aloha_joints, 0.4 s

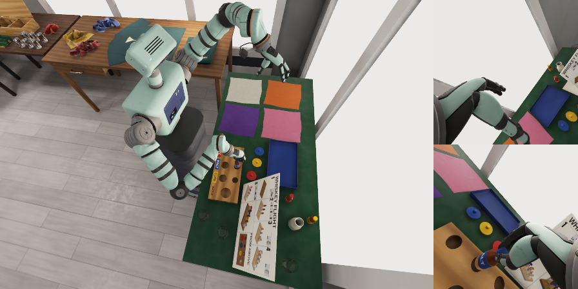R joints 43 33 -51 117 54 -106 92, 445 -65 131, 0 0 -100, 98 19 0, 11, tips 13 27 104, 17 49 105, 3 52 105. L joints 133 53 -83 79 132 -107 89, 508 92 595, 0 0 -100, -100 0 0, 81, tips 13 10 103, 18 -89 104, 3 -90 105. Torso joints 294. Base. Camera 557 -514 1129, -23 43 -87, 93 36 -6
[2.317, 0.923, -1.450, 1.377, 2.301, -1.860, 1.553, 1.00, 0.013, 0.010, 0.103, 0.018, -0.089, 0.104, 0.003, -0.090, 0.105, 0.746, 0.574, -0.882, 2.035, 0.948, -1.853, 1.603, 0.13, 0.013, 0.027, 0.104, 0.017, 0.049, 0.105, 0.003, 0.052, 0.105, 0.294, 0.000, 0.000, 0.000]

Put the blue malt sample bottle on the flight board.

[2.317, 0.923, -1.450, 1.377, 2.301, -1.860, 1.553, 1.00, 0.013, 0.010, 0.103, 0.018, -0.089, 0.104, 0.003, -0.090, 0.105, 0.736, 0.578, -0.887, 2.032, 0.930, -1.835, 1.594, 0.00, 0.015, 0.046, 0.097, 0.017, 0.037, 0.100, 0.004, 0.045, 0.103, 0.294, 0.000, 0.000, 0.000]
